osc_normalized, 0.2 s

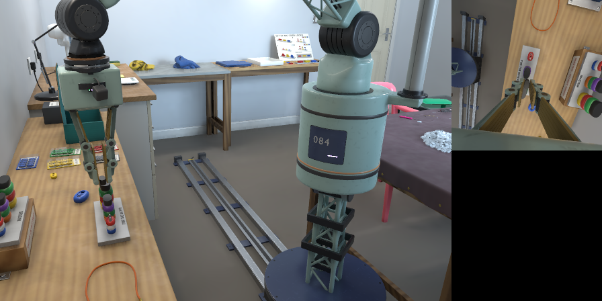R 805 -295 123, -1 -1 -100, 86 -51 -1, 15. Base. Camera 1313 403 485, -77 -53 -35, -57 82 0

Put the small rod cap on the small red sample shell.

[0.143, 0.231, -0.061, 0.000, -0.005, -0.066, 0.90, 0.000, 0.000, 0.000]
